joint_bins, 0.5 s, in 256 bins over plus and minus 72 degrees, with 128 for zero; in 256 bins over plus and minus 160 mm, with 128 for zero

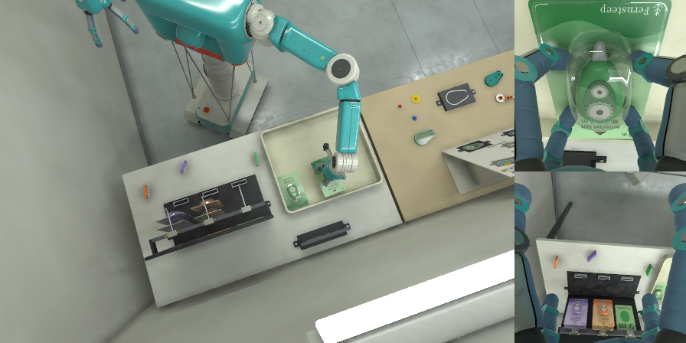R joints 149 41 -84 67 142 -115 -22, 333 -69 497, 0 0 -100, 0 100 0, 126, tips 0 -73 123, 72 0 123, 0 72 123, -72 0 123. L joints 76 97 -94 66 114 -72 -21, 401 693 61, 2 1 -100, -100 3 -2, 61, tips 0 37 123, 38 0 123, 0 -38 123, -37 0 122. Torso joints 335. Base. Camera 662 488 1201, -14 -5 -99, -38 93 0

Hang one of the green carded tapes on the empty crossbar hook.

128 128 128 128 128 128 128 255 128 128 128 128 128 128 128 128 128 128 128 128 136 142 136 173 109 135 163 93 128 128 128 128 128 128 128 128 128 128 128 128 128 128 128 128
